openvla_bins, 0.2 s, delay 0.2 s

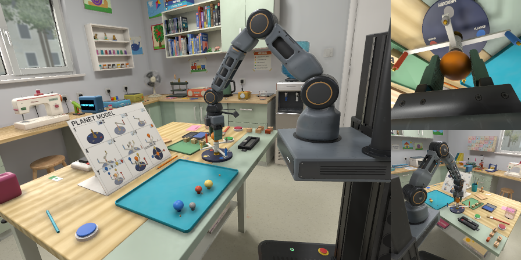R 97 27 1051, 8 95 29, 29 25 -92, 45. Base. Camera 437, -8 -96 -28

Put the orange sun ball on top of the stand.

128 128 128 130 151 135 148 128 128 128
